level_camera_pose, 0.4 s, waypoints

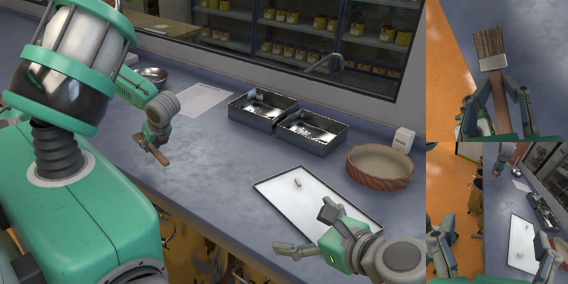R 158 501 490, -48 37 80, 77 -25 58, 116. L -202 641 965, -29 85 43, 83 0 55, 22. Base. Camera 736, -1 54 84, 100 1 0
R539625372452537580577475558116 L450660491471585543583500555022 B500500500

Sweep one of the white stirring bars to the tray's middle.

R540625372452537580577475558116 L450655491471585543583500556000
